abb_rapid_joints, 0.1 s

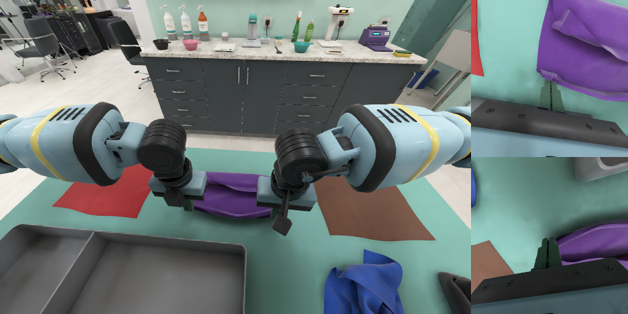R joints 129 32 -103 123 -89 79 -84, 399 -101 865, 0 0 -100, 11 99 1, 2. L joints 125 35 -99 119 91 -82 77, 422 121 865, 0 0 -100, -11 -99 0, 1. Torso joints 363. Base. Head 0 46. Camera 210 0 1266, 70 0 -72, 0 -100 0
T_ROB_R: MoveAbsJ [128.5,32.0,-102.8,122.9,-88.8,78.9,-83.9], vmax, fine, tool0;
T_ROB_R: g_MoveTo 1.6;
T_ROB_L: MoveAbsJ [124.9,35.4,-99.2,119.3,90.5,-82.3,77.4], vmax, fine, tool0;
T_ROB_L: g_MoveTo 0.5;
Set_torso [363.2];
Set_base [0.0,0.0,0.0];
Set_head [0.0,45.9];

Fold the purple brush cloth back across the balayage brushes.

T_ROB_R: MoveAbsJ [128.5,32.1,-102.8,122.8,-88.8,78.9,-84.1], vmax, fine, tool0;
T_ROB_R: g_MoveTo 2.7;
T_ROB_L: MoveAbsJ [124.9,35.5,-99.2,119.2,90.4,-82.3,77.2], vmax, fine, tool0;
T_ROB_L: g_MoveTo 0.0;
Set_base [-0.2,0.0,0.0];
